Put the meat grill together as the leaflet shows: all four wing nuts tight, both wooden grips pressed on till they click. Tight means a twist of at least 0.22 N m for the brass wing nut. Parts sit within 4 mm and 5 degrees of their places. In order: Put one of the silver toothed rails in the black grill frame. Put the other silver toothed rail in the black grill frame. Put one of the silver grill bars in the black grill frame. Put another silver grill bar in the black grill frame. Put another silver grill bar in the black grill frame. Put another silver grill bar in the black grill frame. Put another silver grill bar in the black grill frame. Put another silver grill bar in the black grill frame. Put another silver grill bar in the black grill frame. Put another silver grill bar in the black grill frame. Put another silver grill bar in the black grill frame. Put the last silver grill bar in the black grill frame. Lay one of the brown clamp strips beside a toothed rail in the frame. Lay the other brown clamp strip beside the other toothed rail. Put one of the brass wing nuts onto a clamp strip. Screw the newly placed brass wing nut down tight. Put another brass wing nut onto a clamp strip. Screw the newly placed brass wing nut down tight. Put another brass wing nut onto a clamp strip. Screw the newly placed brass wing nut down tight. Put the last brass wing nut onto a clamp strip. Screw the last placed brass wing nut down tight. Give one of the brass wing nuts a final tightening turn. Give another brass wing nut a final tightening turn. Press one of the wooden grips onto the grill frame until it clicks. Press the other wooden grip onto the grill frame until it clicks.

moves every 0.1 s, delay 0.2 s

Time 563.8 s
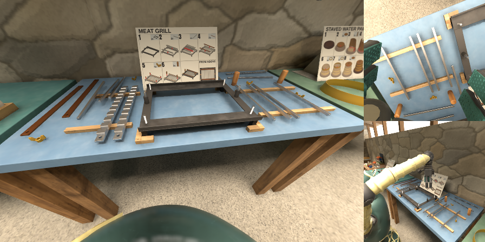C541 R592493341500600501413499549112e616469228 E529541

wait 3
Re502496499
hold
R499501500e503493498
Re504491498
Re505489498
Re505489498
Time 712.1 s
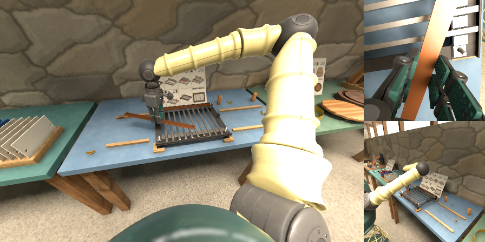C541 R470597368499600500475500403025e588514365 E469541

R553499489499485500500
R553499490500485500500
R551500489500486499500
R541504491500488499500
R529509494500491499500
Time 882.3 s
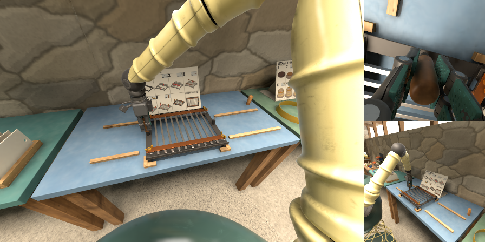C541 R453603361499600500479500598025e543479316 E500541

R500496500500500500529
hold
hold
hold
hold
hold
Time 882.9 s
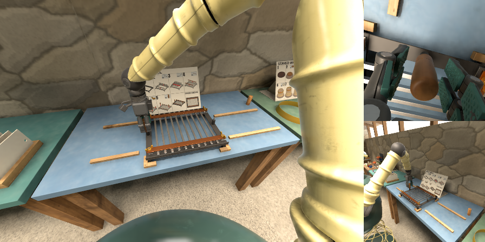C541 R453602361499600500479500598054e543478316 E500541

R500493500
R500481500e507496496
R503469500e514493492
R509461502e520490488
R522467505e527491489
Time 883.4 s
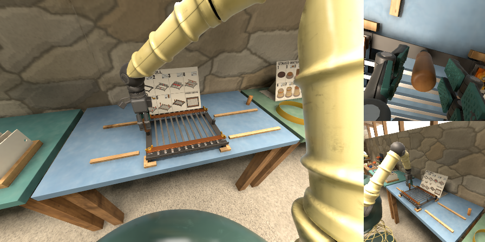C541 R453595361499600500479500598054e547476314 E500541

R538484510e535495494
R549497513e540499497
R552501513e540501497
R552500513e541501496
R550500513e539502495
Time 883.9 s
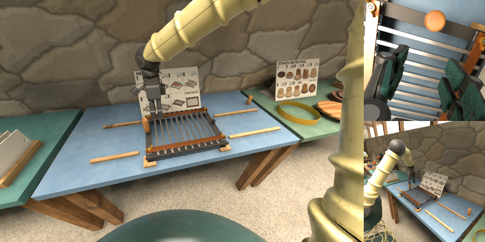C541 R474586367499600500479500598054e566474310 E500541

R551500513e538504494
R552500513e538505492
R551499513e537506492
R551500513e536507492
R551500513e535507491
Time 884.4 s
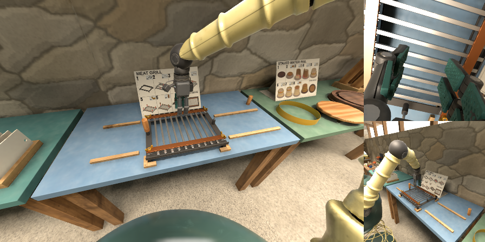C541 R503586374499600500479499598054e589476307 E500541

R550500513e534508491
R550499513e533509491
R551500514e532510490
R550500516e529511492
R548499519e526512494
